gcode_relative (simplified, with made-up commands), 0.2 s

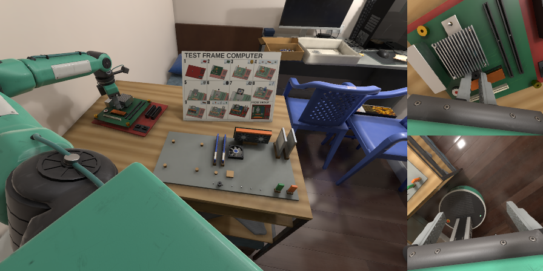R 442 -235 284, 0 0 -100, 0 -100 0, 110. L 369 796 58, 0 0 -100, -25 -97 0, 14. Base. Head 40 47. Camera 115 53 573, 52 44 -73, 64 -77 0

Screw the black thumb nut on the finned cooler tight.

T2 G91 G1 X0.0 Y0.0 Z0.0 A0.0 B0.0 C0.4 S9.5
